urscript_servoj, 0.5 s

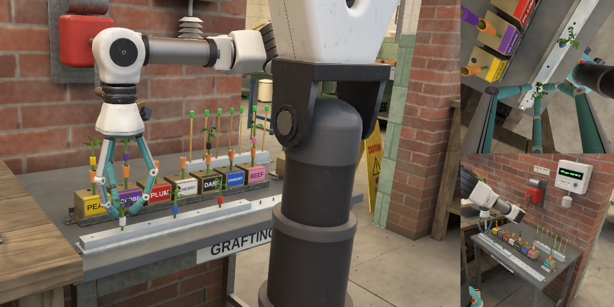R joints 56 0 -87 87 -125 91 79, 326 186 68, 0 0 -100, -99 -12 0, 27, tips 0 -20 200, 18 10 199, -17 10 199. Torso joints 462. Camera -446 414 401, 83 -49 -27, -50 -86 5
servoj([0.9728, 0.0008, -1.5252, 1.5209, -2.1753, 1.5823, 1.3868])
rq_move(215)
set_thumb([0.000, -0.020, 0.200])
set_index([0.018, 0.010, 0.199])
set_middle([-0.017, 0.010, 0.199])
set_torso([0.462])

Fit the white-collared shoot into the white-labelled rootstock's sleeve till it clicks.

servoj([0.9530, 0.0052, -1.5407, 1.4949, -2.1941, 1.5490, 1.3704])
rq_move(229)
set_thumb([0.000, -0.015, 0.200])
set_index([0.014, 0.008, 0.199])
set_middle([-0.013, 0.008, 0.199])
